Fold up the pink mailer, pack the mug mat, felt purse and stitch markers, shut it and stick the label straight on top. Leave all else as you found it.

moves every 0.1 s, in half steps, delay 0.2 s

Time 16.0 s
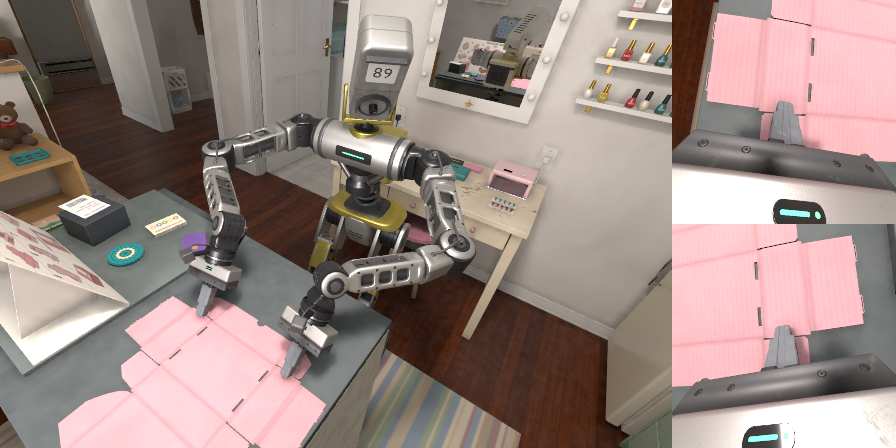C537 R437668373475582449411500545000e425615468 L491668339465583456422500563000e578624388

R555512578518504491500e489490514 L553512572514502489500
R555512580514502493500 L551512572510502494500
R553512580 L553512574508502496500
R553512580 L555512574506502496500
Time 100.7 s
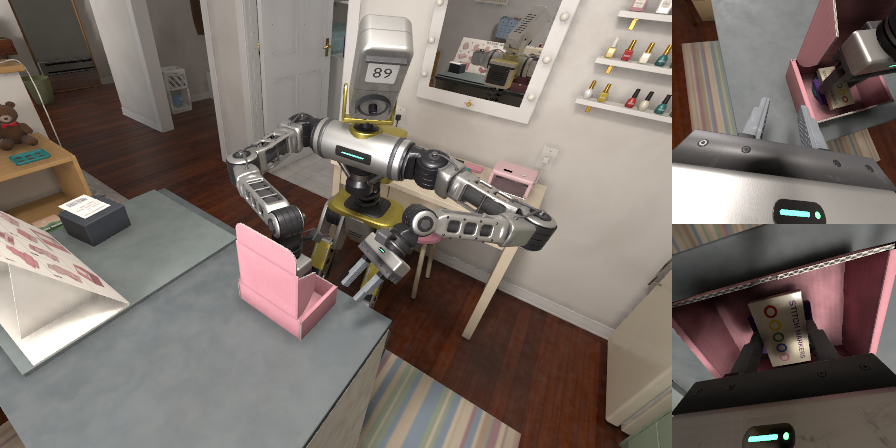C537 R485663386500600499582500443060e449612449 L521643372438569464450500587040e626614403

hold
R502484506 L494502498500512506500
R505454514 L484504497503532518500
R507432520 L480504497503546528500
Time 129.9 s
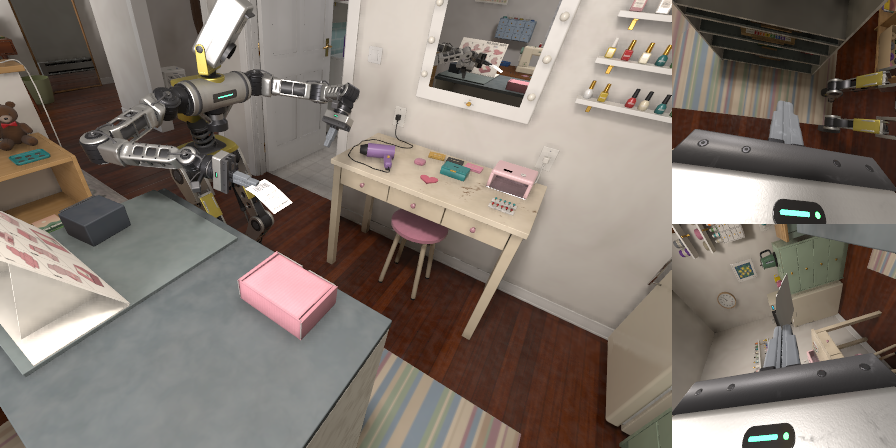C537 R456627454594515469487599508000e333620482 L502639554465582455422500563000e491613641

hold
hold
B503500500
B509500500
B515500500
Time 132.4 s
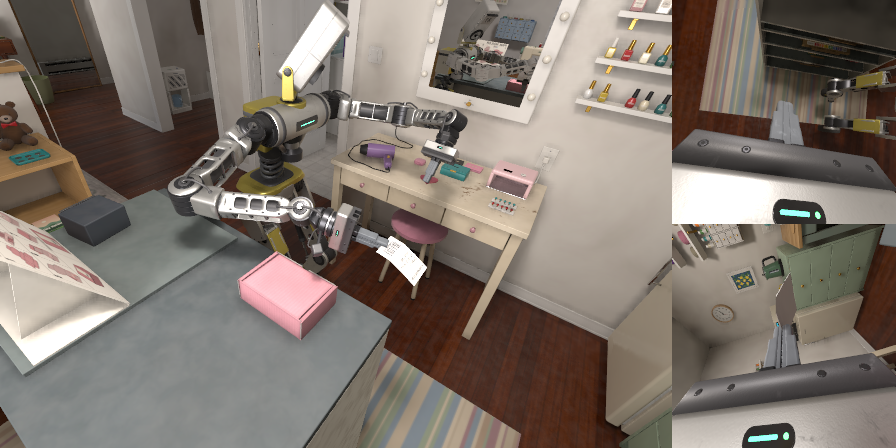C537 R546627393594515469487599508000e423620422 L592639494465582455422500563000e581613581

B568500500
B565500500
B562500500
B559500500
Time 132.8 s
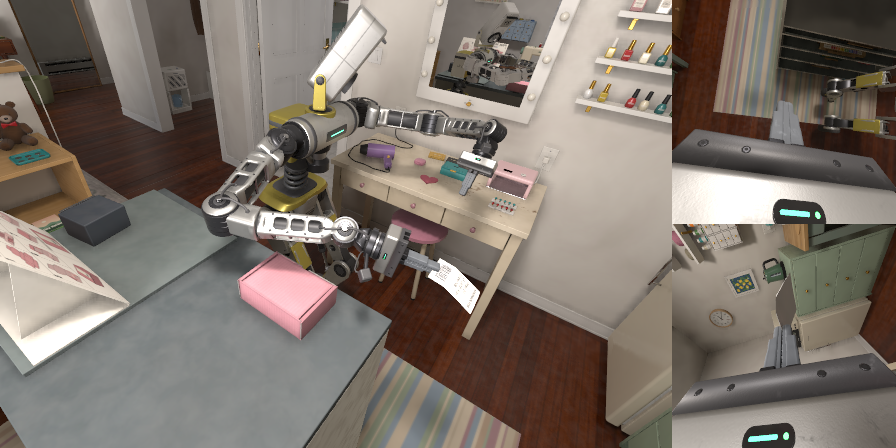C537 R571627376594515469487599508000e448620405 L617639477465582455422500563000e606613564

B555500500
B550500500
B545500500
B541500500
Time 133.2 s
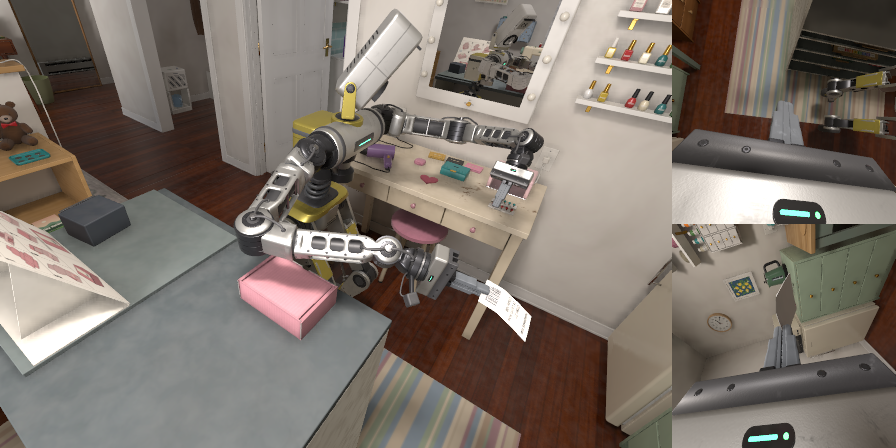C537 R593627362594515469487599508000e469620390 L639639462465582455422500563000e627613549

B535500500
B529500500
B523500500
B518500500
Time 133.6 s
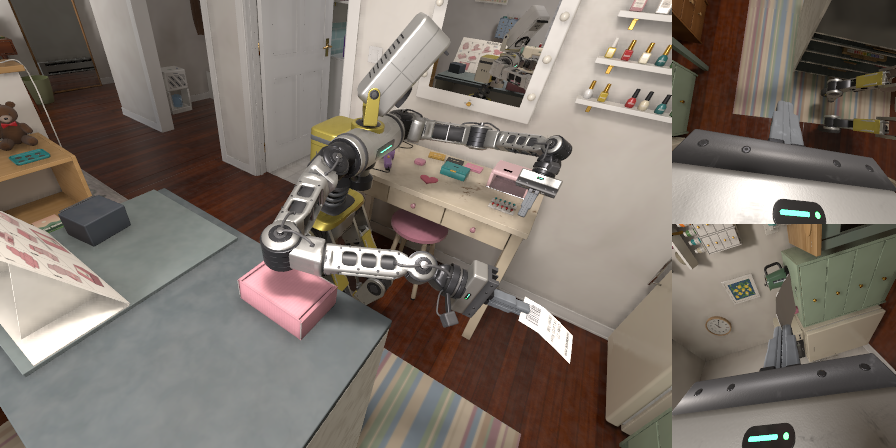C537 R607627352594515469487599508000e484620380 L654639452465582456422500563000e642613539

B512500500
hold
B501500497
B499500492
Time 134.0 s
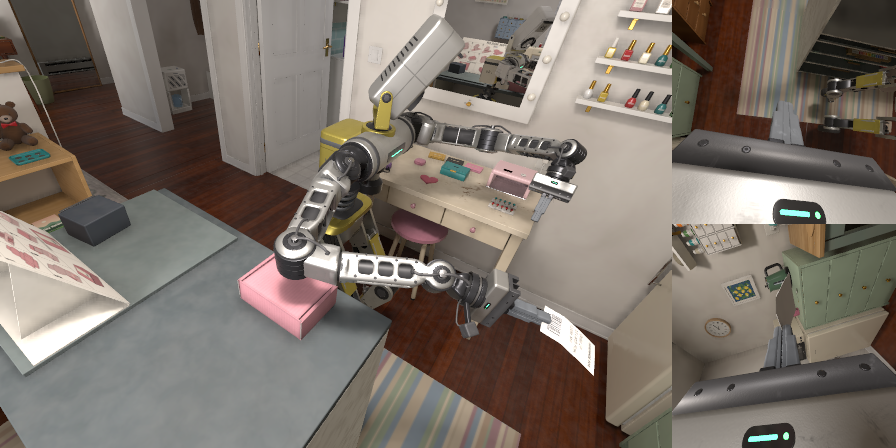C537 R614627347594515469487599508000e491620376 L660639448465582456422500563000e649613535

B500500485
B500500479
R498500498 B501500472
L500500498 B500500466
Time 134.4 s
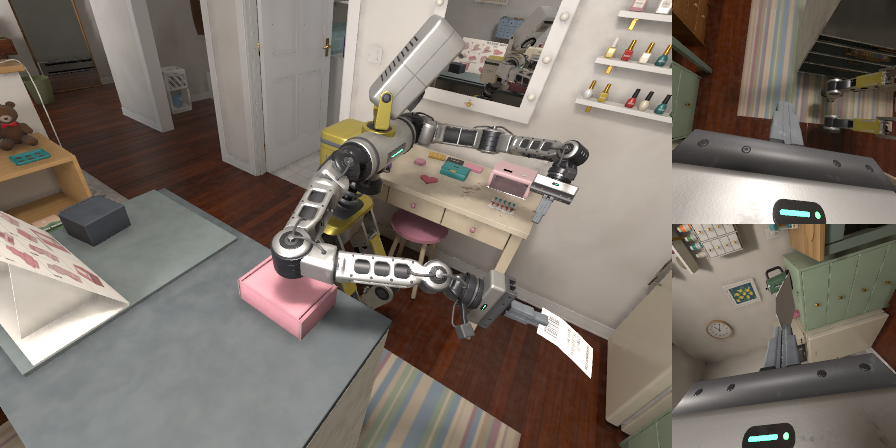C537 R611627345593515467487599508000e488620377 L659639445464582456423500564000e650613532

B500500460
B500500454
R498500500 B500500449
B500500443
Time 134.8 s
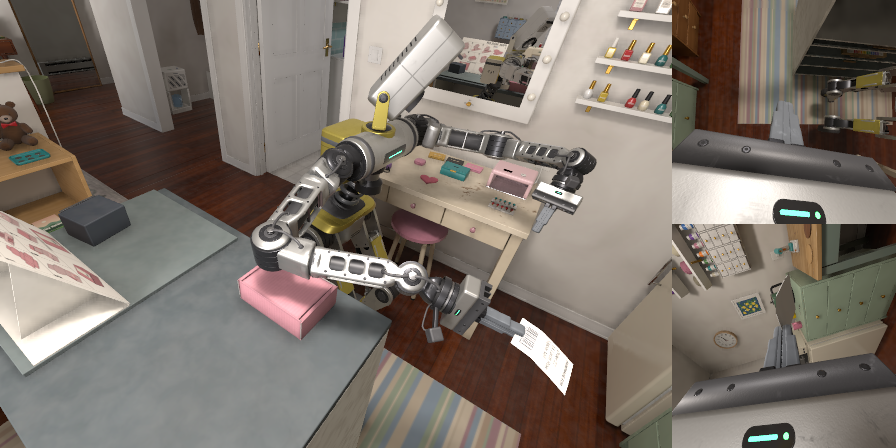C537 R595627338589515458488599509000e476620382 L653639433460582460430500572000e653613520

L498500500 B500500438
B500500434
B500500430
B500500426
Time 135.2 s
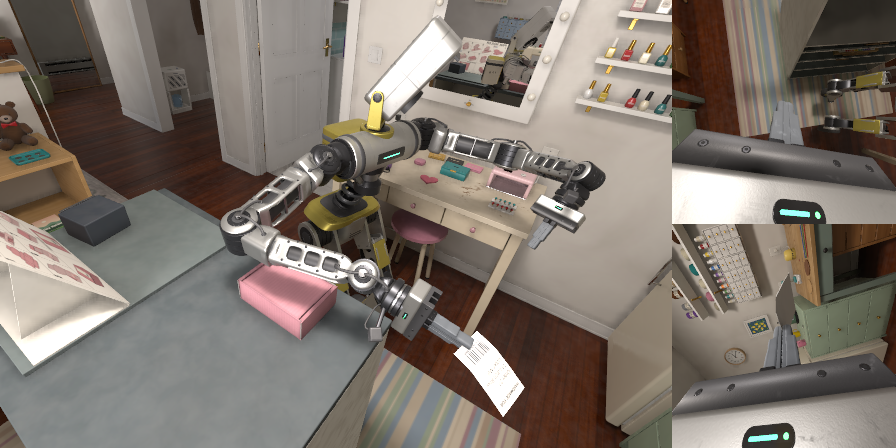C537 R567627330581515443490599511000e457620393 L640639413453582467443500582000e654613500

R498500500 L498500498 B500500423
B500500421
B500500418
B500500416
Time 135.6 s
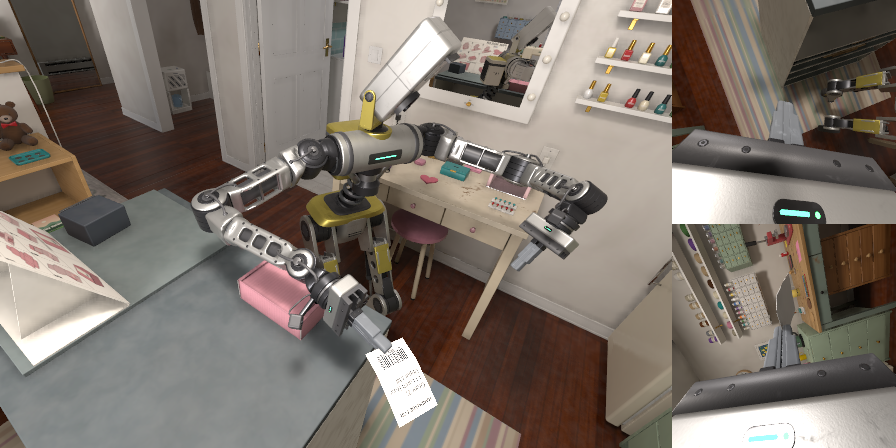C537 R529627327567515427493599513000e436620412 L619639392447582478462500593000e652613473

B500500415
B500500415
B500500415
B500500415
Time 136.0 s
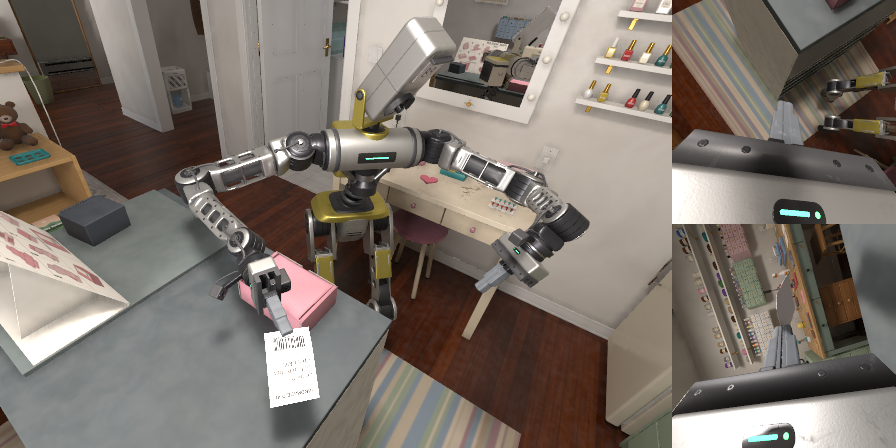C537 R487627334547515413496599515000e417620439 L589639374444582492487500599000e641613445

B500500415
B500500417
B500500419
B500500421
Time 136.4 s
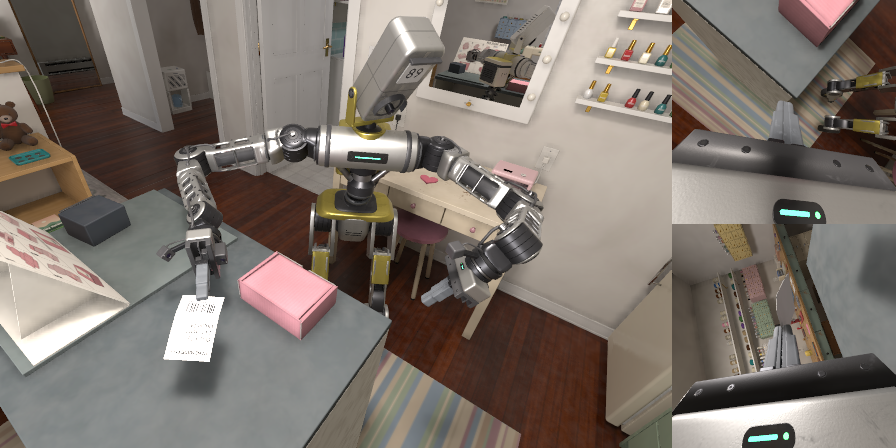C537 R446627351523515404500599515000e406620471 L556639364444582507512500599000e624613419

B500500424
B500500428
B500500431
L502500500 B500500435
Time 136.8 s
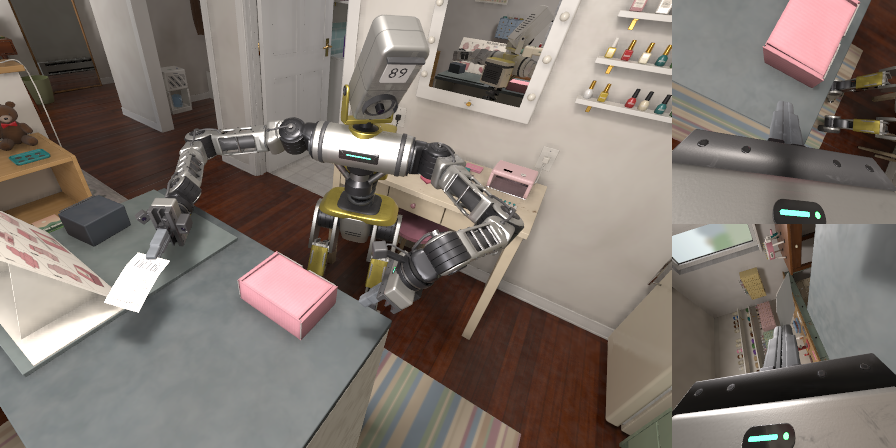C537 R413627376500515401504599515000e403620502 L523639363447582520535500594000e603613400

B500500440
R500500498 B500500446
B500500451
B500500456
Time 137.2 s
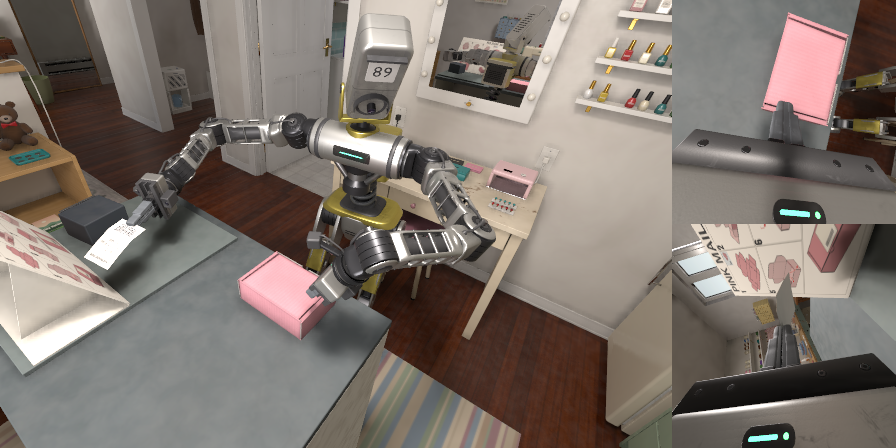C537 R392627402480515403506599514000e406620527 L497639367452582530553500585000e582613388

B500500462
R502500498 L502500500 B500500469
B500500475
L502500498 B500500481
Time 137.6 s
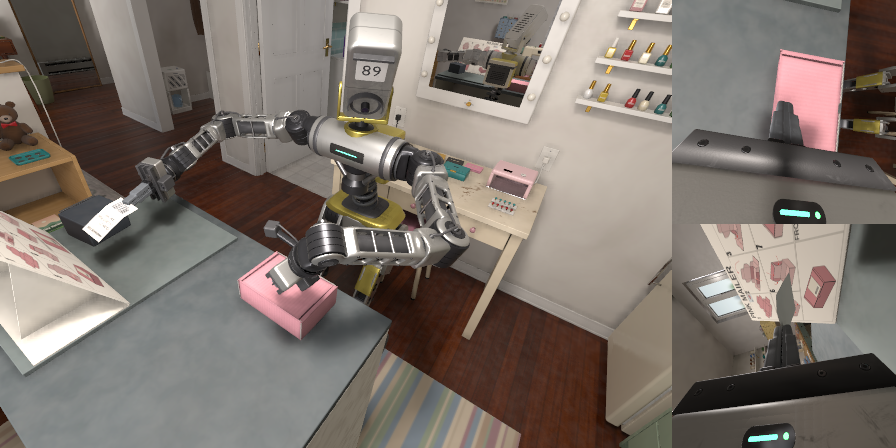C537 R380627422467515407508599513000e411620544 L479639373456582536564500577000e567613383

B500500488
R500500498 B500500495
hold
hold
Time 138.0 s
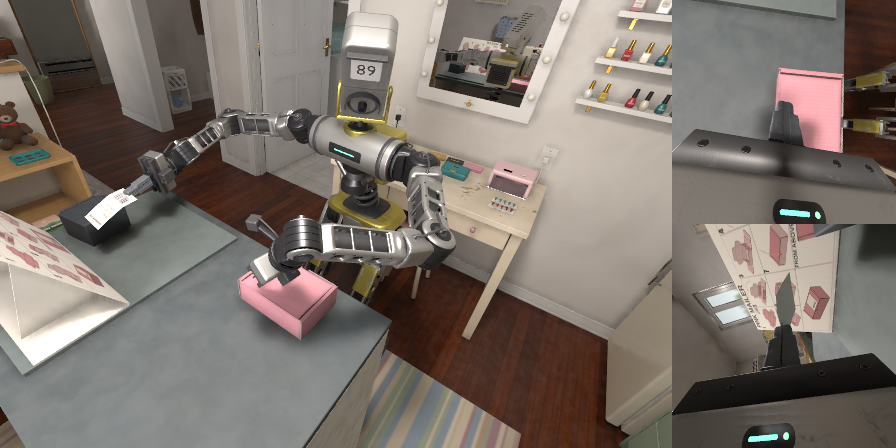C537 R376627431462515409509599512000e414620551 L472639377458582539568500573000e560613381

hold
hold
R549504482 L516500493500496500500
R601506464502498498500 L534500489500494500500
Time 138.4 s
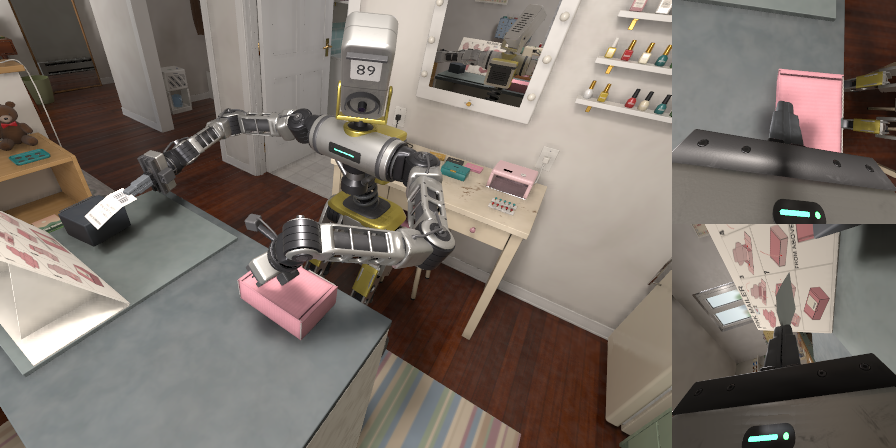C537 R376627431462515409509599512000e414620551 L472639377458582539568500573000e560613381

R624506455 L543500484500492500500
R620506457 L542500486502492500500
R619510459500498498500 L540500486502492500500
R619508459 L540500486500492500500
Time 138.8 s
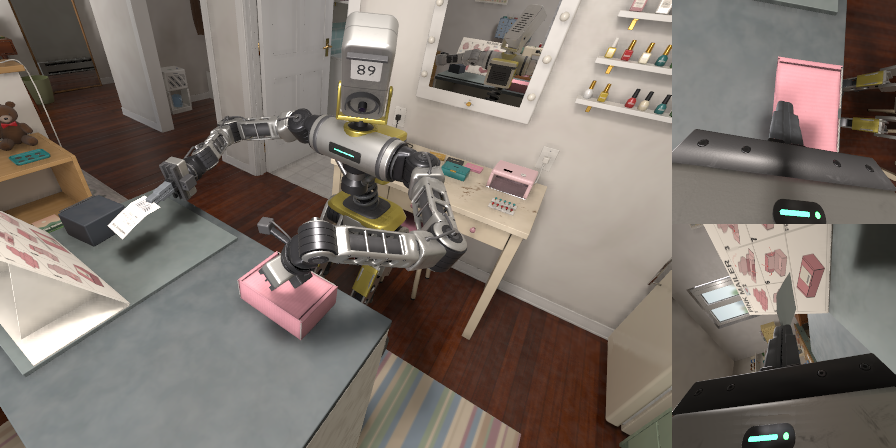C537 R396629423463516409510599513000e413626547 L479639374456582537565501576000e566613380

R619508459502498500500 L540498486500492500500
R617510461502498500500 L540498486500492500500
R615512464502498500500e519546409 L540500486500492500500
R615514466502498498500 L538500487502494500500
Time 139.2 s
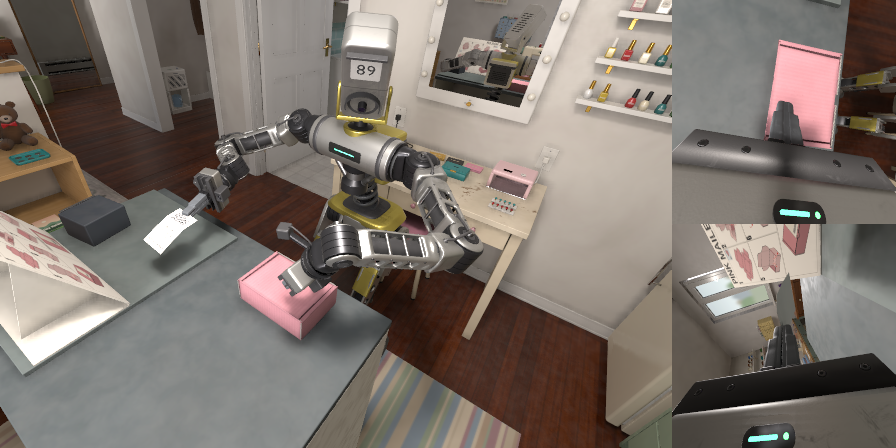C537 R421630415464517408510599514000e414638532 L487638371454582534560500580000e575614381

R613512468502498498500 L524500491502496500500
R611514468 L508500498
R609516470502498500500
R609516470
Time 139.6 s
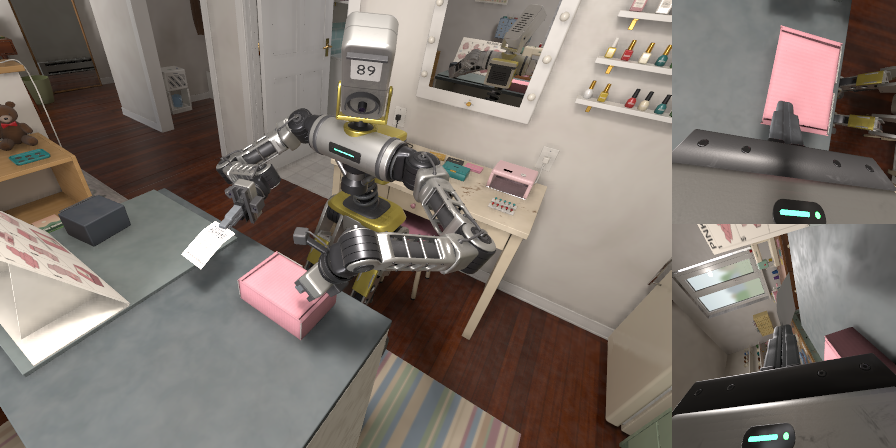C537 R446633407465518408511598515000e420648512 L494638369453582533557500582000e582614381

R609516470502498498500
R609516472e569520423
R605516474500498498500
R597514474
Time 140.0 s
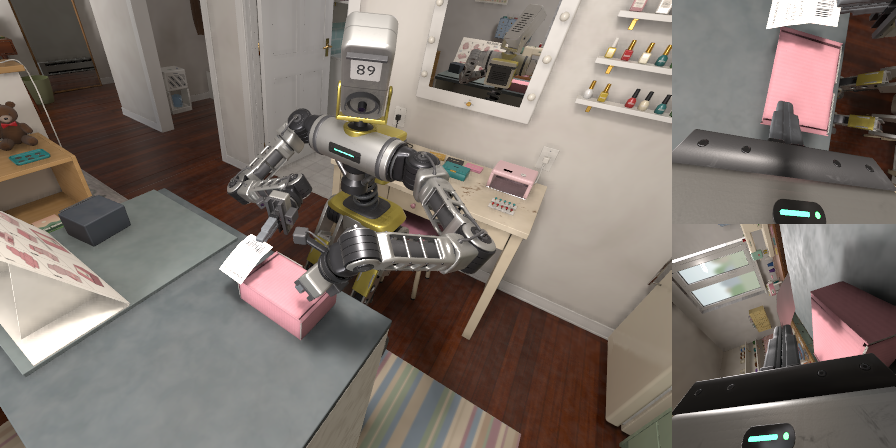C537 R469637401466519408512598516000e434656493 L494638369453582533557500582000e582614381

R563510484502498500500
R526504493502498500500
hold
hold
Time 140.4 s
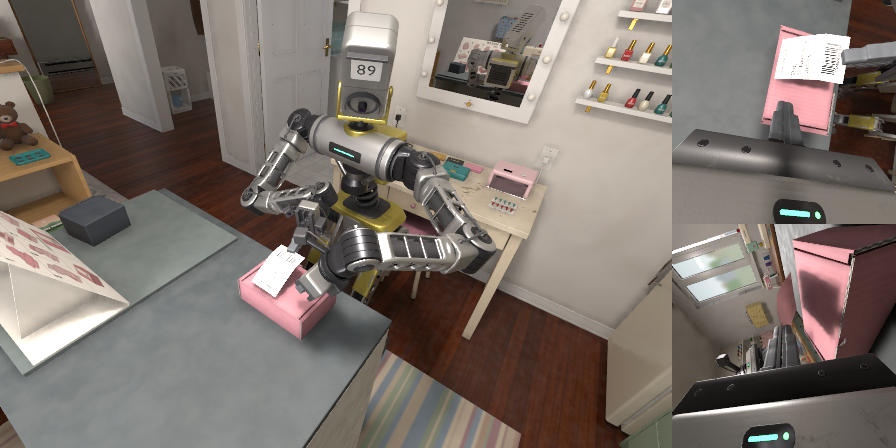C537 R486639397467520408512598517000e447658481 L494638369453582533557500582000e582614381

hold
R500510500 L473508519494500492500
R500522502 L445516538489500484500
R500526504 L434522547487500480500
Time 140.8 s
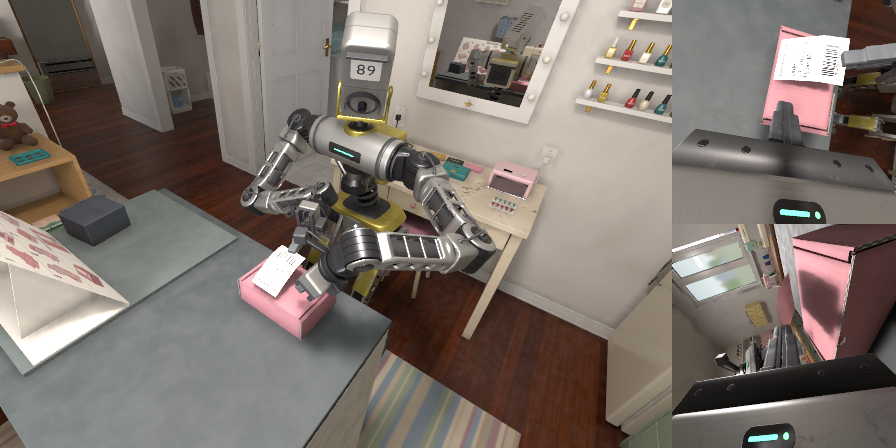C537 R486639397467520408512598517000e448658481 L493639369453582532557500582000e582614381

R502526504 L440526542485500481500
R504526506 L449532538485500481500
R506526508 L457538530487500482500
R504522508 L475540517492500490500
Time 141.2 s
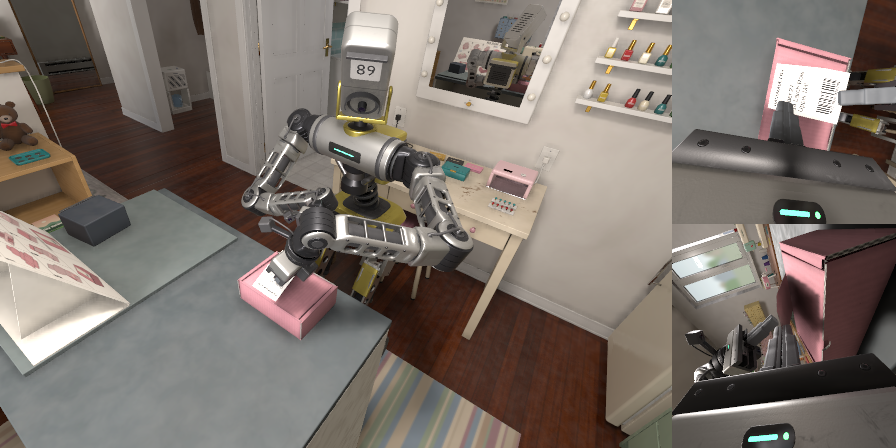C537 R486645397467520408512598517000e448660483 L480644379466591524557500582000e569613380

R504520506 L492538506498500496500
L500532500
R500504500 L500524500
L500514500
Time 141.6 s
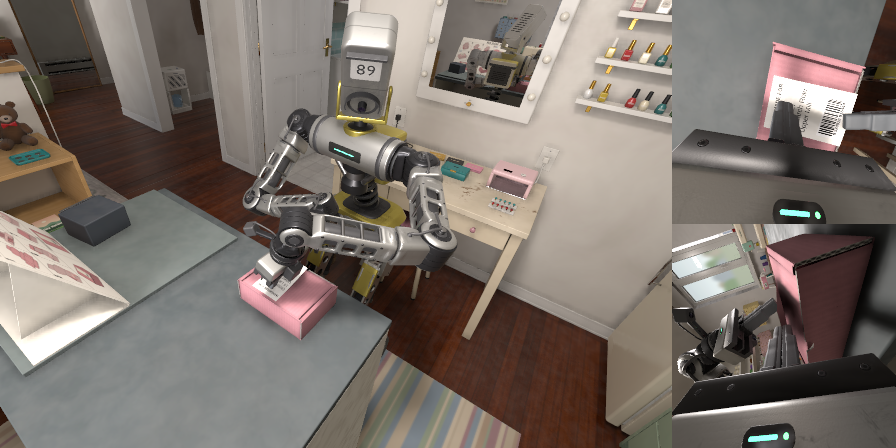C537 R488649399467520408512598517000e448662486 L476652382472594520557500582000e561614381

hold
hold
R500500500500500500513
hold
hold
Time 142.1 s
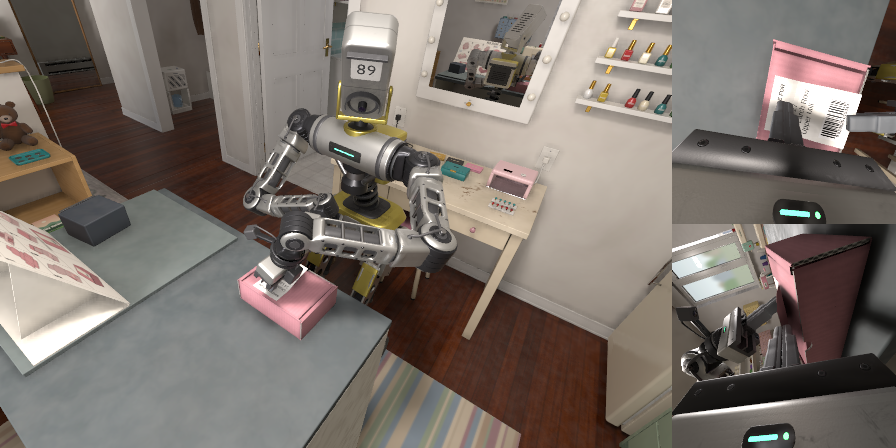C537 R488649399467520408512598517000e448663486 L476653382471594519557500582000e562615381

hold
hold
hold
R506498510
R515498521
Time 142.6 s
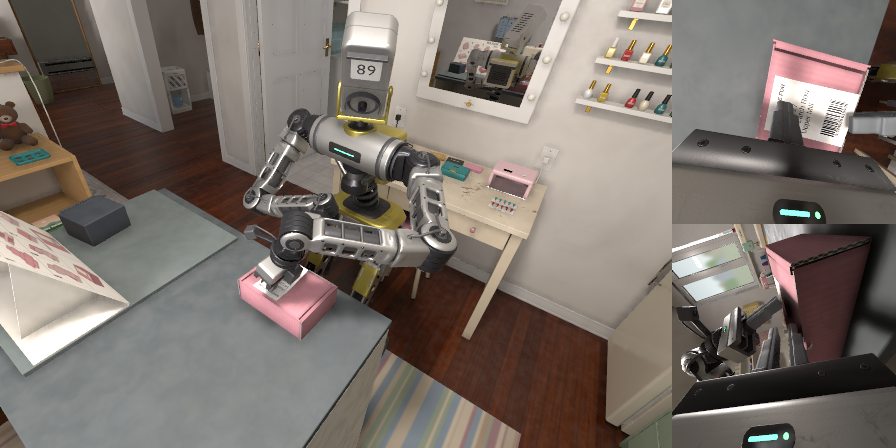C537 R488649399467520408512598517013e448663486 L476653382471594520557500582000e562615381

R519498527
R515494525502500500500e506502496 L500508500
R507482524514500495500e507494484 L502494502
R497474520526500491500 L506482508
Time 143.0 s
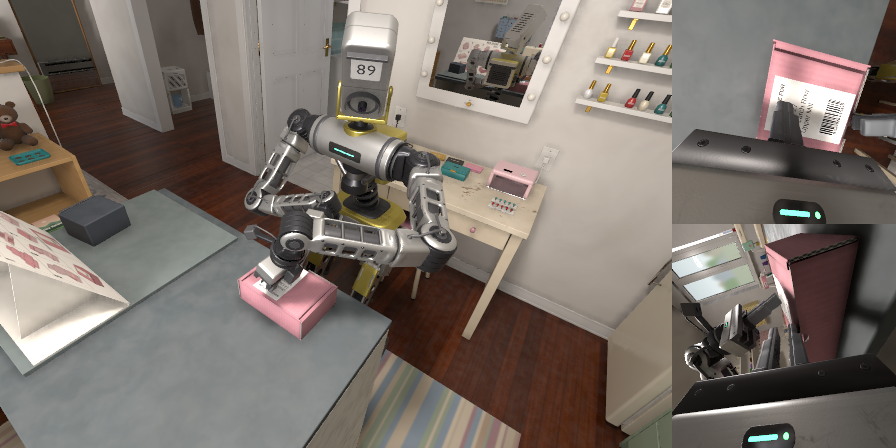C537 R490649403467520408512598517013e449664487 L476653382472594519557500582000e562615381

R496480512520500493500 L521480529
R500494504508500498500 L534492549
R500500500 L527510537
L511522516
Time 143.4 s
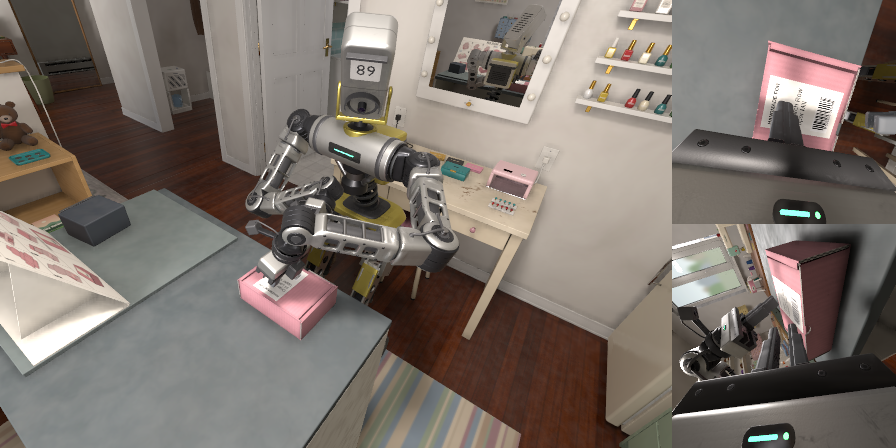C537 R490645407469533411516594529013e451662483 L478651385472594520557500582000e563614381

R498500500 L500522504
L500516500
hold
L502508500
